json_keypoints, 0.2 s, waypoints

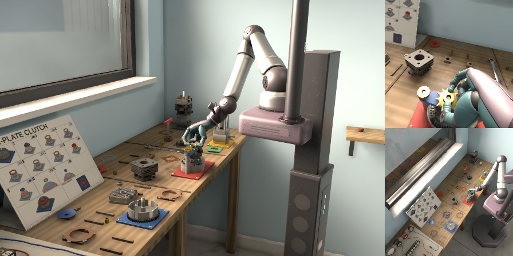R 386 108 108, -7 47 -88, 99 13 -1, 9, tips 17 29 107, 19 63 109, 7 45 63, -10 43 56, -22 41 51. Base. Camera -512 1399 618, 55 -79 -26, -82 -57 1
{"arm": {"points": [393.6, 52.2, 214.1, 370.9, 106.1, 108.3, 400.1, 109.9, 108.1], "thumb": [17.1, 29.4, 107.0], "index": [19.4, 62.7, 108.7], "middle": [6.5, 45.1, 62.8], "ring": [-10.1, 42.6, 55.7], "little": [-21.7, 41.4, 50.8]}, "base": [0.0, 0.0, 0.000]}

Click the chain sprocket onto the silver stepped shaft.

{"arm": {"points": [392.9, 51.8, 203.6, 375.0, 106.3, 97.7, 394.8, 108.8, 97.6], "thumb": [18.6, 40.5, 101.4], "index": [20.1, 50.6, 101.7], "middle": [6.5, 45.1, 62.7], "ring": [-9.5, 41.4, 56.4], "little": [-21.0, 40.5, 51.6]}}
